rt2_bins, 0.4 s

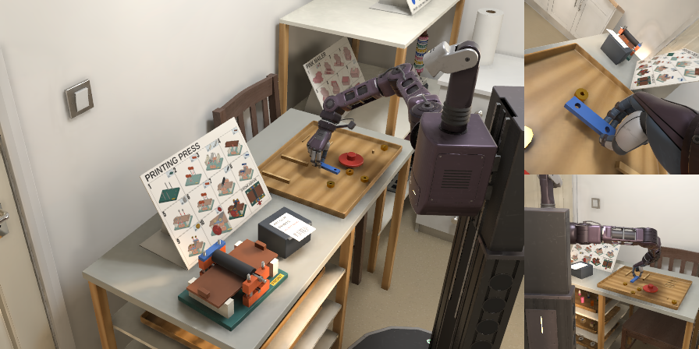R 335 -469 51, -1 -1 -100, 56 83 -1, 15, tips 13 25 104, 20 53 105, 5 53 105, -8 34 49, -18 33 45. Base. Camera 454 1290 1153, 4 -83 -55, -100 -5 0

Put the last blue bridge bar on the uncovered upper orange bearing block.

0 125 175 144 129 130 71 254 128 128 128 128 128 128 128 128 128 128 129 127 128 129 128 128 128 128
